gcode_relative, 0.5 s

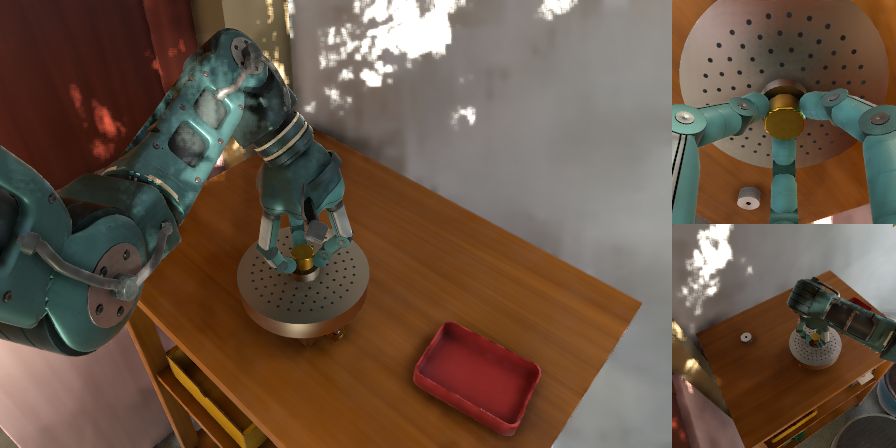R 475 104 115, 0 0 -100, -39 92 1, 26, tips 0 -21 153, 19 11 153, -18 10 153. Camera 152 -213 583, 57 46 -68, 64 -77 0

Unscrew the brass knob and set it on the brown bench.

G91 G1 X-0.7 Y0.0 Z-0.2 A0.1 B-0.3 C54.7 S8.9
M100 (thumb) 0.0 8.0 -4.3
M100 (index) -8.9 -5.0 -6.5
M100 (middle) 9.3 -5.0 -6.6
